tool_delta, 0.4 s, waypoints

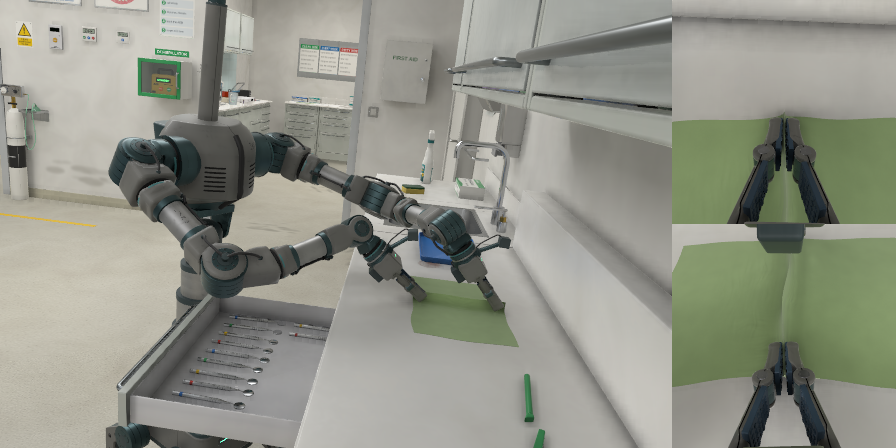R 245 492 1207, 77 64 -4, -5 0 -100, 2. L 424 491 1187, 63 77 -9, -14 0 -99, 2. Base. Camera 609, 2 27 96, 100 -9 0

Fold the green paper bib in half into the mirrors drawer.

R508499489501500499501 L506499487499500501502 B500500500
